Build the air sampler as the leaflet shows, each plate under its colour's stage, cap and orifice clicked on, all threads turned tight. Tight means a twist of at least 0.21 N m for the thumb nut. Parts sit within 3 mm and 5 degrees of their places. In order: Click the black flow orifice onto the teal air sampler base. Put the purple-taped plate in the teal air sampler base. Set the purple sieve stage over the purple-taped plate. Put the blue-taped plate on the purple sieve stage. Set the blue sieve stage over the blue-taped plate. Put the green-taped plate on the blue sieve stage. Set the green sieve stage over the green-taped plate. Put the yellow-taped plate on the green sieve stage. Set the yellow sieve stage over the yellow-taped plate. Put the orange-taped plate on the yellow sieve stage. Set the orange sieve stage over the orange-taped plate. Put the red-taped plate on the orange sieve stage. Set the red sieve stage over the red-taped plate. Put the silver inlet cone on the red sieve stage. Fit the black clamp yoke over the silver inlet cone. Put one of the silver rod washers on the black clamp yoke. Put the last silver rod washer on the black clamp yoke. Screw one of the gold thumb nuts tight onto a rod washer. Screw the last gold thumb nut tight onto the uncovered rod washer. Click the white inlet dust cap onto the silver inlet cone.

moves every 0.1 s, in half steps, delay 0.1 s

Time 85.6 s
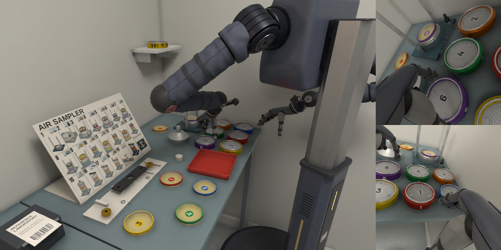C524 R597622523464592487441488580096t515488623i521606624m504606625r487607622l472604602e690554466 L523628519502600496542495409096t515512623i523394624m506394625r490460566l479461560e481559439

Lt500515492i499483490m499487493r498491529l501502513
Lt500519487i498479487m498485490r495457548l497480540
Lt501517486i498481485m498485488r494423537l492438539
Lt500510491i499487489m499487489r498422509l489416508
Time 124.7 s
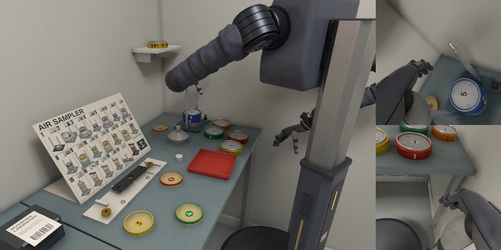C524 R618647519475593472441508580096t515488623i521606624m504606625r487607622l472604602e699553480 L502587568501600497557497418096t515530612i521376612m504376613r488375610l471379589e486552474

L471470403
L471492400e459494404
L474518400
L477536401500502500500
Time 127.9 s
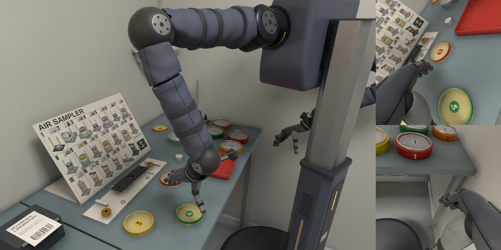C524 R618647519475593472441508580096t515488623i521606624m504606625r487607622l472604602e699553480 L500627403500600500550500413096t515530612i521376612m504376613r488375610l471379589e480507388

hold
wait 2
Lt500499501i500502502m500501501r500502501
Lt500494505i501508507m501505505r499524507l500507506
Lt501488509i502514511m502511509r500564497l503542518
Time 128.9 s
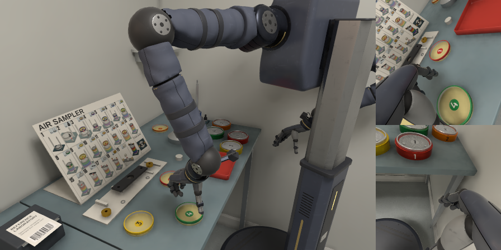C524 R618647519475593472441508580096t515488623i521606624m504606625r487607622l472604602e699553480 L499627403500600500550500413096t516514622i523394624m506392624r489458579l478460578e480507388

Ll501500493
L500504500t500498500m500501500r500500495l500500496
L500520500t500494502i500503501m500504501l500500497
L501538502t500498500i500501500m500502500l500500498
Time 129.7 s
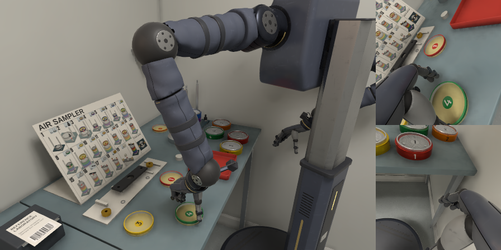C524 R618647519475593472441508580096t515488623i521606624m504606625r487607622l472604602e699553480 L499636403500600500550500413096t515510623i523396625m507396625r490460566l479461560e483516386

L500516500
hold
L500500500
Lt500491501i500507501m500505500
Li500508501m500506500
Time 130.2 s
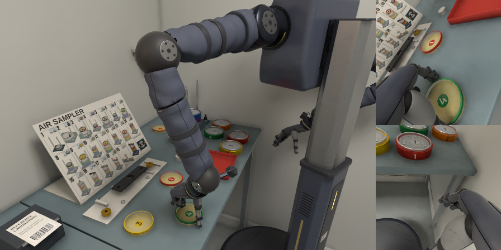C524 R618647519475593472441508580096t515488623i521606624m504606625r487607622l472604602e699553480 L499640403500600500550500413096t515511623i523396625m507396625r490460566l479461560e483518385

Lt500492501i500507501m500506501
Lt499494500i501505500m500506500
Lt500499500i501500500m500505500
Li500499500m499500500
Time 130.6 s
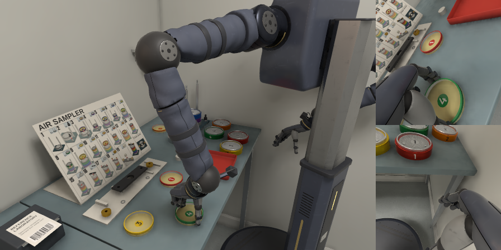C524 R618647519475593472441508580096t515488623i521606624m504606625r487607622l472604602e699553480 L499640403500600500550500413084t515503624i524404625m507403625r490460566l479461560e483518385

Lt500493501i499502500m500501500l500500499
Lt500487502i499506501m500504501r500500497l500500498
Lt500484501i500508501m500507500l501500497
Lr500500497
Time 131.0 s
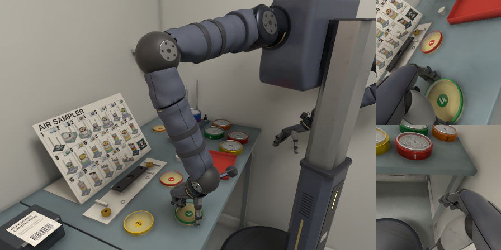C524 R618647519475593472441508580096t515488623i521606624m504606625r487607622l472604602e699553480 L499640403500600500550500413083t515501625i524403625m506403626r490460565l479461558e483518385

Lr500500497l501499497
Lm500507500r500500497
Lr500500497l500500498
L500496500i499507501r500500497l500500498
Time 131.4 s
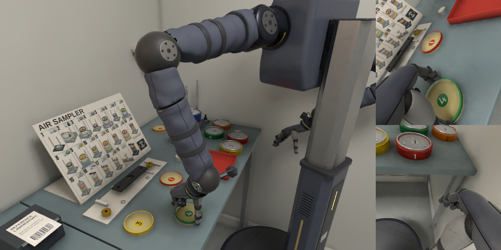C524 R618647519475593472441508580096t515488623i521606624m504606625r487607622l472604602e699553480 L499640403500600500550500413082t515500624i524404625m506403625r490460561l479460555e483518385

L500476503
L498452510r500499497l500499498
L491444540500498500500
L485448574
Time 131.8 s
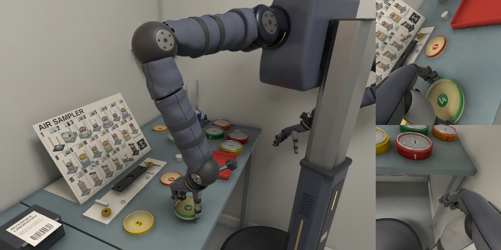C524 R618647519475593472441508580096t515488623i521606624m504606625r487607622l472604602e699553480 L499631406500600500550500414082t515500624i524404625m506403625r490460558l479460552e481510387

L478464597500496500500r500499499l500499499
L475480607500496500500
L475488610500496500500
L475488610500496500500r499499499l500499499
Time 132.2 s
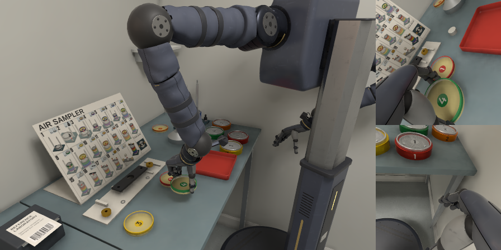C524 R618647519475593472441508580096t515488623i521606624m504606625r487607622l472604602e699553480 L494626428500600500553500415082t515500624i524404625m506403625r490459557l478459551e480505389

L476488611502494499500
L476488611500494500500
L480490609500496500500m501507500r500498499
L482490609500496500500
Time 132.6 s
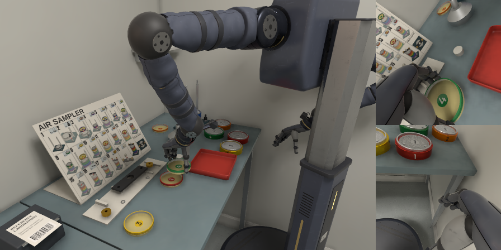C524 R618647519475593472441508580096t515488623i521606624m504606625r487607622l472604602e699553480 L489623453500600500556500417082t515500624i524404625m506403625r490458556l478458551e480512389

L486488611500494500500
L491486610e498574522
L494476607500496500500e494568531
L494462605501496502500e492560537
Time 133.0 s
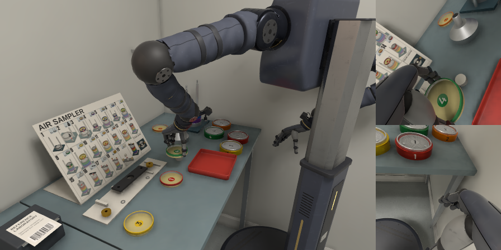C524 R618647519475593472441508580096t515488623i521606624m504606625r487607622l472604602e699553480 L487620477500600500559500419082t515500624i524404625m507403625r490457555l478458551e479527393

L499446598500496500500e488550543
L501436591
L505430589500496500500
L506430587
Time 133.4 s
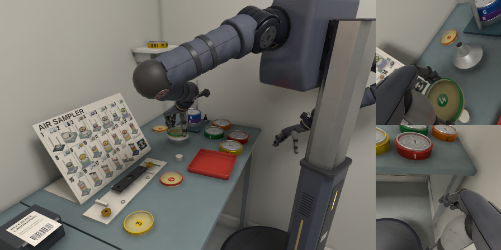C524 R618647519475593472441508580096t515488623i521606624m504606625r487607622l472604602e699553480 L487607497500600500561500421082t515500624i524404625m507403625r490457555l478458551e477537403

L507430589501496502500
L507430589501496502500
L507430589500496500500
L507430589500496500500e490522606
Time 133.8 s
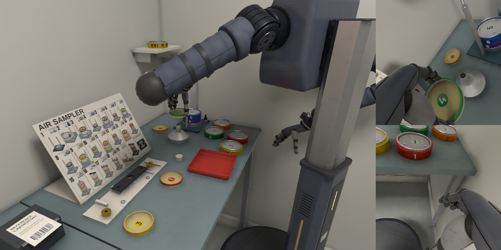C524 R618647519475593472441508580096t515488623i521606624m504606625r487607622l472604602e699553480 L489591517500600500563500423082t515500624i524404625m507403625r490457555l478458551e475546422

L510430589500496500500
L510432589500496500500
L513434590500496500500
L515436593501496502500
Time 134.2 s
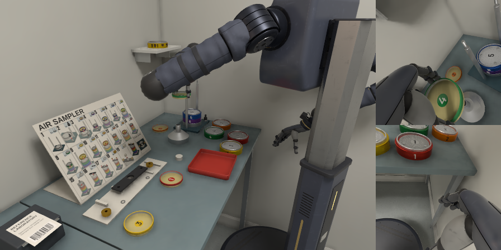C524 R618647519475593472441508580096t515488623i521606624m504606625r487607622l472604602e699553480 L492576536500600500566500425082t515500624i524404625m507403625r490457555l478458551e474548446

L522450598501496502500
L524468604500496500500
L528486608500496500500e535486608
L531500609501496502500e540484601
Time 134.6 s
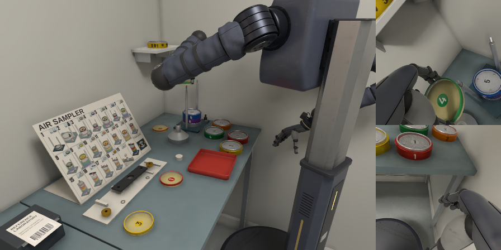C524 R618647519475593472441508580096t515488623i521606624m504606625r487607622l472604602e699553480 L497569558500600499568499427082t515500624i524404625m507403625r490457555l478458551e480546471

L531512606501494502500
L530528599
L523558574503496500500
L513592541
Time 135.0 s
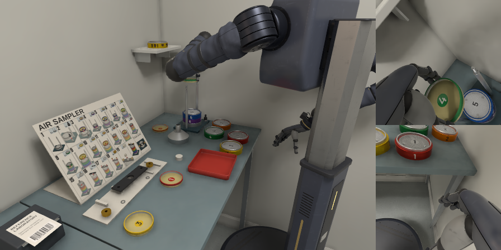C524 R618647519475593472441508580096t515488623i521606624m504606625r487607622l472604602e699553480 L504575579500600499570500429082t515500624i524404625m507403625r490457555l478458551e491545488

L503610516
L500614503e519540485
L497614497e517536483
L499606498t501487501i498508501e520534487
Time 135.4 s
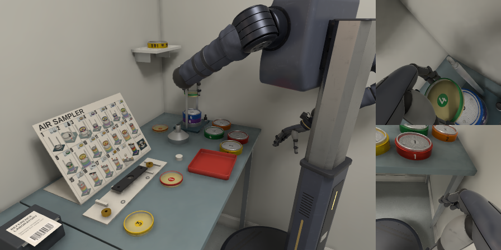C524 R618647519475593472441508580096t515488623i521606624m504606625r487607622l472604602e699553480 L504599581500600500571500429082t515500624i524404625m507403625r490457555l478458551e497553486

L500586497
R500500500 L502560499
L500528500
L499508498
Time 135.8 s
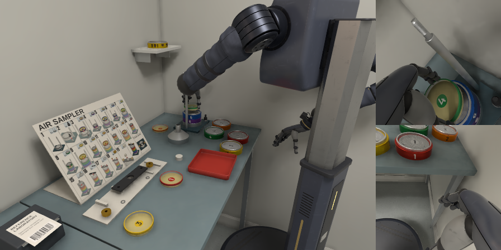C524 R618647519475593472441508580096t515488623i521606624m504606625r487607622l472604602e699553480 L504613581500600500571500429081t516500624i523405626m507403625r490457555l478458551e500558485

hold
hold
L501508502500500503500i499506501
L504518502498500504500t500489501i500505501m500506500
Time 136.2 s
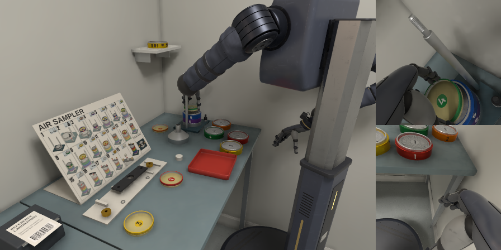C524 R618647519475593472441508580096t515488623i521606624m504606625r487607622l472604602e699553480 L504613581499600500571501429081t516500624i523404626m507403625r490457555l478458551e500558485

L504520502498500504500t500490501m500505500
L501516502t500491501i500504501
L500512500
L500510500t500494500i499503500m500503500
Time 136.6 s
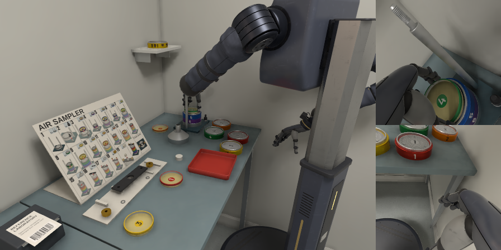C524 R618647519475593472441508580096t515488623i521606624m504606625r487607622l472604602e699553480 L504617581497600499571501429082t515501625i523404626m507403625r490457555l478458551e502559486

L500506500t500498500i500501500m500501500
L498502501t500501500i500499500m500499500
Lt500502500i500498500m500498500
Lt500503500i500497500m500496500
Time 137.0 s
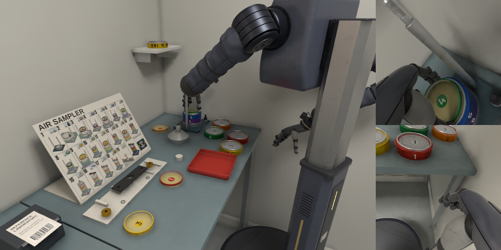C524 R618647519475593472441508580096t515488623i521606624m504606625r487607622l472604602e699553480 L504618582497600499571502429085t515503624i523403626m507402625r490457555l478458551e503559486

Lt500504500i500496500m500495500
Lt500508499i500493499m500493500r500502504l501502503
Lt500507499r500501503l500501503
Li500497499r500502506l501502506
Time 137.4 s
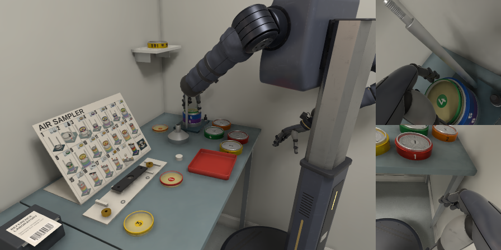C524 R618647519475593472441508580096t515488623i521606624m504606625r487607622l472604602e699553480 L504618582497600499571502429096t515511623i524395625m507395625r490458558l478459553e503559486

Lr500501503l500501503
L500496500i500499500l501502503
L500476500r500500502l501501503
L500450500
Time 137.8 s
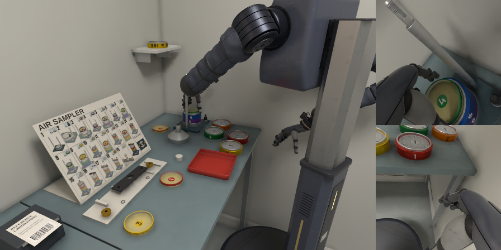C524 R618647519475593472441508580096t515488623i521606624m504606625r487607622l472604602e699553480 L504616582497600499571502429096t515512623i524395625m507394625r490459562l479461557e502559486

L500422500r500500502e474474503
L502404499r500500502l500500501e471466505
L500394497r500500502e473464508
L507394492499502498500e478466508
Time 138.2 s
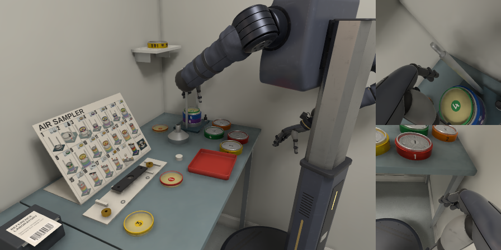C524 R618647519475593472441508580096t515488623i521606624m504606625r487607622l472604602e699553480 L504596581497600500571502429096t515512623i524394624m507394625r490459565l479461559e497553487

L526408474499508498500r500501501e476476496
L545430454497514497500e476488483
L558470438497518497500e481508469
L565510430497520497500e487524462
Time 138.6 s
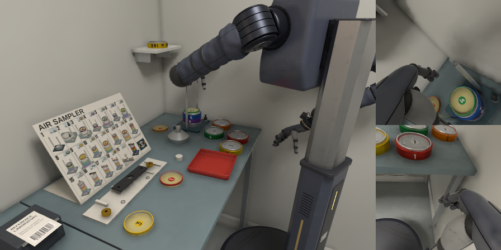C524 R618647519475593472441508580096t515488623i521606624m504606625r487607622l472604602e699553480 L513581573499600499564500423096t515512623i524394624m507394625r490460566l479461559e492550484

L558554438497518497500
L548582451497514497500
L540596457497512497500
L541596459497514497500
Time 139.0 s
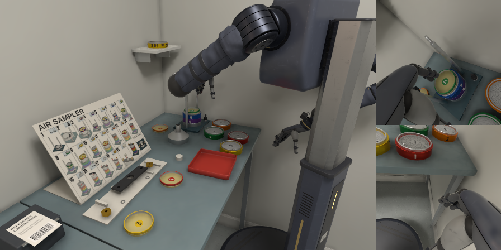C524 R618647519475593472441508580096t515488623i521606624m504606625r487607622l472604602e699553480 L524597561500600498555498416096t515512623i524394624m507394625r490460566l479461559e492559474

L540596457497514497500e511534460
L540594457499512498500e511532463
L537590460499510498500e515532465
L535584464499510498500e515530467
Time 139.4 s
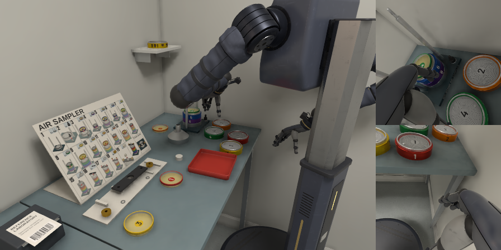C524 R618647519475593472441508580096t515488623i521606624m504606625r487607622l472604602e699553480 L532617552501600496547496412096t515512623i524394624m507394625r490460566l479461559e495567466

L527568470499510498500e513522474
L521548478e509514482
L510522490502502499500e505506491
L503508497
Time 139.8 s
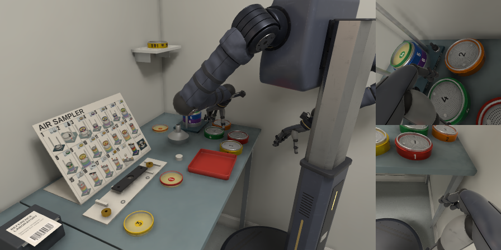C524 R618647519475593472441508580096t515488623i521606624m504606625r487607622l472604602e699553480 L537628547502600496542496409096t515512623i524394624m507394625r490460566l479461559e497570462

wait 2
L500498500
Lt500503499i500496498m499498499r500500501
Lt500511495i499487493m499491495r500500512l501501505
Lt498518490i498480487m498484490r497477541l499493530
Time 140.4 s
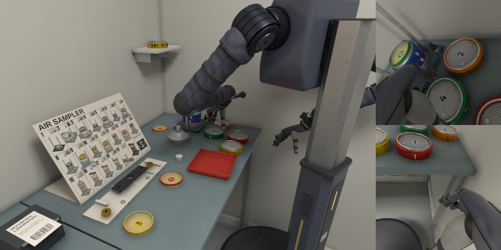C524 R618647519475593472441508580096t515488623i521606624m504606625r487607622l472604602e699553480 L537628547502600496542496409096t515514623i524392623m506393625r490460566l479461559e497570462

Lt500520486i498482486m498485489r495435546l494459545
Lt500514488i498488489m498484488r495412522l488422524
Lt500507493r500433498l490426497
Lt498502497m500494495l496457482
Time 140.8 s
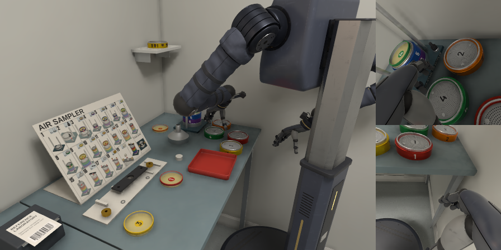C524 R618647519475593472441508580096t515488623i521606624m504606625r487607622l472604602e699553480 L537628547502600496542496409096t515535608i521372608m504373611r485387613l470404604e497570462

Lt499501498r502491494l501484486
L500504500t501497503i500504504m500505504r501503503l503498498
L500520500t502496504
L500536500497502500500t501496504i500505504m500505504
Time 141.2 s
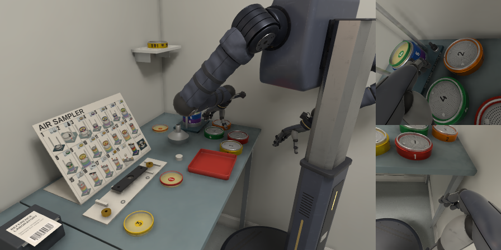C524 R618647519475593472441508580096t515488623i521606624m504606625r487607622l472604602e699553480 L537629547502600496542496409096t514535608i521372609m504372611r487373607l470378587e498571461

L501540502i500502501m500501500r500501501
L501536502500500500500t500490506i500506503m500503501
L500534500t500498501i501500500m500500501
L499530498t500491505i500505503m500503502
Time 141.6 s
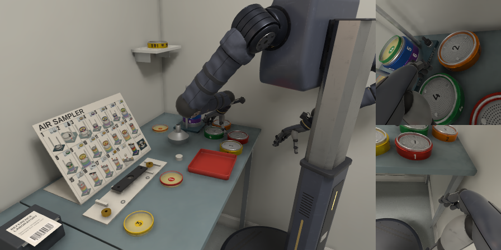C524 R618647519475593472441508580096t515488623i521606624m504606625r487607622l472604602e699553480 L537637547502600495542495409096t515528614i521378612m504376613r488375610l471380589e500573461

L499518498t500504498i500498500m500499500
Lt500497502i500501501m500502501
L500500500t500506497i500497499m500499500
Lt500499501i500503503m500503503r500504503l501502502
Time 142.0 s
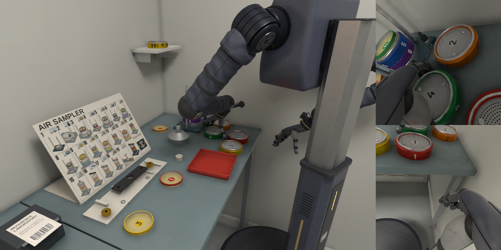C524 R618647519475593472441508580096t515488623i521606624m504606625r487607622l472604602e699553480 L537640547502600495542495409096t515527614i521378613m504377614r488375610l471380589e501573461

Lt500498501i500504503m500504503r500505504l501503503
Li500506505m500505504r500505504
Li500506504m500505503r500505504l500503503
Lt500499501i500507504m500505503r500505504l500503503
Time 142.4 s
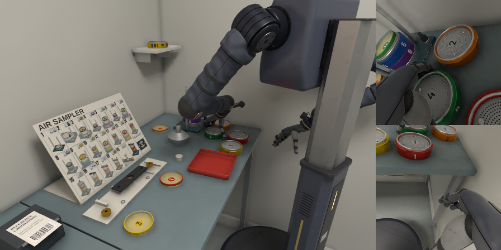C524 R618647519475593472441508580096t515488623i521606624m504606625r487607622l472604602e699553480 L537640547502600495542495409096t515525615i521382618m504382618r488381614l472383592e501573461

Lt500499501i500502500m500505503r500506504l500504503
Lt500498502m500505503r500506504l500504503
Lt500497502i500499499m500504503r500506503l500504504
Lt500496502i500498499m500499499r500506503l500506505
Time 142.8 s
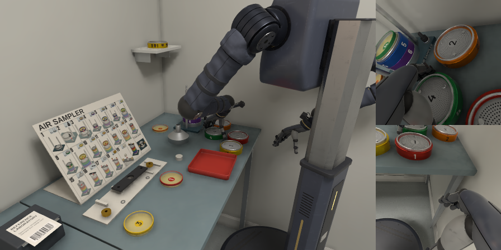C524 R618647519475593472441508580096t515488623i521606624m504606625r487607622l472604602e699553480 L537640547502600496542495409096t515522618i521385618m504387622r488388619l471388596e501573461

Lt500496502i500498499r500506502
Lt500496502r500506502l500505503
Lm500499500r500499500l500505503
Lt500495503r500498499
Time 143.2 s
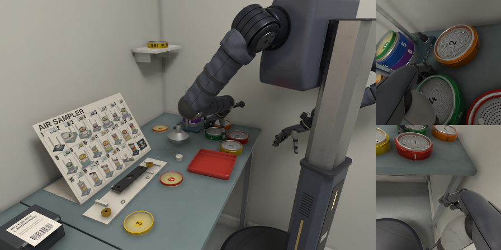C524 R618647519475593472441508580096t515488623i521606624m504606625r487607622l472604602e699553480 L537640547502600495542495409096t515518620i521383617m504385620r488393621l472395601e501573461

hold
Lt500495503
Lt500494502
Li500501500m500502500r500498499l500495497
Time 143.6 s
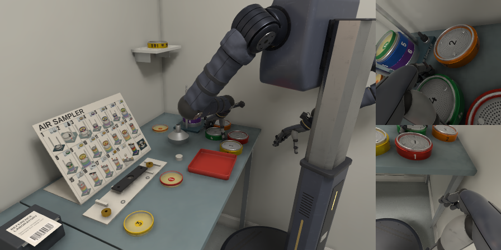C524 R618647519475593472441508580096t515488623i521606624m504606625r487607622l472604602e699553480 L537640547502600495542495409096t515513623i521383617m504384620r488391620l472397603e501573461

Lt500485503i500506502m500505501
Lt501472504i500513505m500509502r500501500
Lt501463502i500516505m500510502r500505501
Lt500468501m500512502r500507502
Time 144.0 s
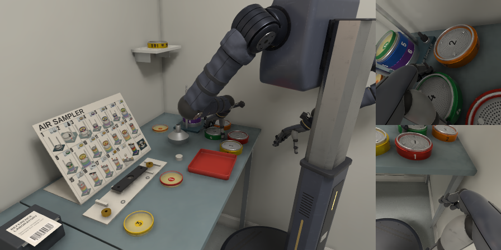C524 R618647519475593472441508580096t515488623i521606624m504606625r487607622l472604602e699553480 L537640547502600496542495409096t516502625i521389619m504386621r487388619l471392600e501573461

Lt499471501r501508502
hold
Lt498472501
hold
L500496500
L500476500
L498450504e482484507
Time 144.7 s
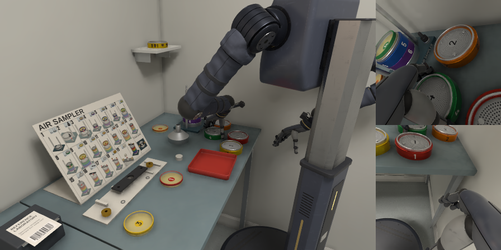C524 R618647519475593472441508580096t515488623i521606624m504606625r487607622l472604602e699553480 L537640547502600495542495409096t517502626i521390619m504386621r487388619l471392600e501573461

L492422512t497471500m501513502e473474514
L484404518e469470519
L476398527500496500500e473468527
L471400534500492500500t497472500i499511503r502509503e478466533
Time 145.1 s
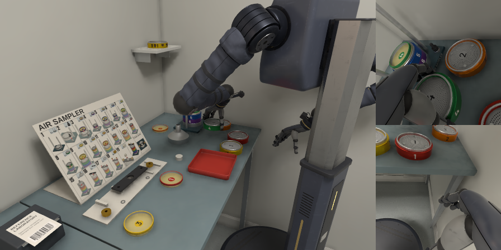C524 R618647519475593472441508580096t515488623i521606624m504606625r487607622l472604602e699553480 L534622550502600496542495409096t516501625i521390619m504386621r487388619l471392600e495567465

L467400539500492500500e480462536
L466400538e482460538
L466400538500496500500e483458539
L466402538500494500500e485456543
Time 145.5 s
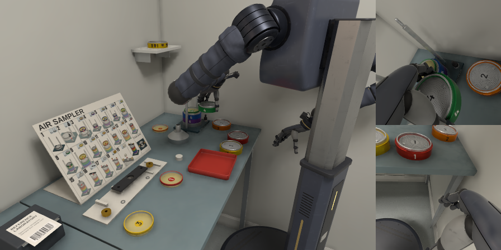C524 R618647519475593472441508580096t515488623i521606624m504606625r487607622l472604602e699553480 L527601558502600496546495412096t515502625i521390619m504387621r487388619l471392600e491559473

L466402538500492500500r502510503
L464402539500494500500
L463406543500494500500
L456420548498494501500
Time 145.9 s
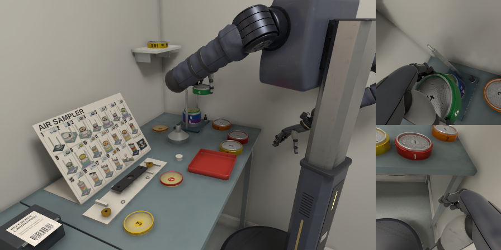C524 R618647519475593472441508580096t515488623i521606624m504606625r487607622l472604602e699553480 L519579567503600496551495414096t515502625i521390620m504387621r487389619l471392600e489549482

L446460561500492500500
L440506566501490502500
L458556547501492502500e513504513
L479592522e515526496
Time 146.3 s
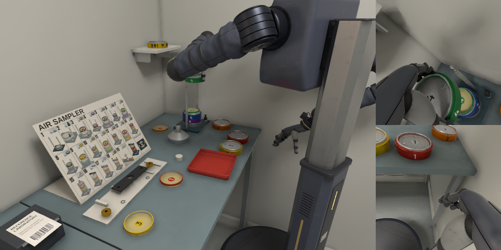C524 R618647519475593472441508580096t515488623i521606624m504606625r487607622l472604602e699553480 L508574579503600495556495417096t515502625i521390620m504387621r487389619l471392600e491544488

L494610505e517540486
L502614499e520544484
L502610499e522542485
L502602499e522536490
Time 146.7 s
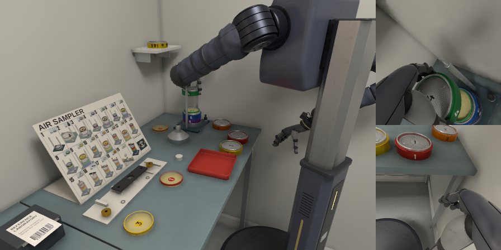C524 R618647519475593472441508580096t515488623i521606624m504606625r487607622l472604602e699553480 L507598581503600496557495418096t515502625i521390620m504387621r487389619l471392600e495553485

L502580499
L500556497
L500528497t497472501i498510503m501513503
hold
